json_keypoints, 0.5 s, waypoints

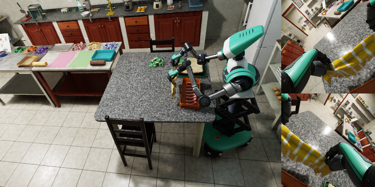R 563 -97 1067, 4 1 -100, 100 5 4, 0, tips 17 46 121, 22 59 125, 3 58 125, -13 53 122, -28 55 109. L 569 117 1065, 5 -1 -100, -100 8 -5, 0, tips 15 -54 119, 22 -60 126, 3 -57 125, -13 -52 121, -27 -53 109. Base. Camera 447 1394 2109, 24 -70 -68, -97 -21 -13
{"right": {"points": [557.5, -97.8, 1186.5, 552.5, -97.4, 1066.1, 572.5, -96.3, 1067.0], "thumb": [16.8, 46.0, 120.9], "index": [22.2, 58.8, 125.1], "middle": [3.2, 58.2, 125.0], "ring": [-12.8, 53.1, 122.1], "little": [-27.5, 55.1, 109.3]}, "left": {"points": [562.5, 117.6, 1185.2, 558.9, 117.5, 1064.8, 578.8, 115.8, 1065.9], "thumb": [15.3, -54.3, 119.1], "index": [22.1, -60.1, 126.3], "middle": [3.1, -56.8, 125.1], "ring": [-12.6, -51.6, 121.5], "little": [-27.3, -53.0, 109.0]}, "base": [0.0, 0.0, 0.000]}

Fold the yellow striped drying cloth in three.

{"right": {"points": [557.5, -98.1, 1186.6, 552.4, -97.7, 1066.3, 572.3, -96.6, 1067.1], "thumb": [19.8, 72.7, 105.2], "index": [19.9, 38.9, 116.2], "middle": [4.6, 48.2, 120.4], "ring": [-12.8, 53.5, 122.1], "little": [-27.6, 55.0, 109.3]}, "left": {"points": [562.3, 117.6, 1185.4, 558.7, 117.4, 1065.0, 578.6, 115.7, 1066.1], "thumb": [20.1, -75.9, 105.3], "index": [19.4, -36.3, 115.4], "middle": [4.7, -46.8, 120.2], "ring": [-12.6, -51.5, 121.5], "little": [-27.4, -52.9, 109.0]}, "base": [0.3, 0.0, 0.000]}
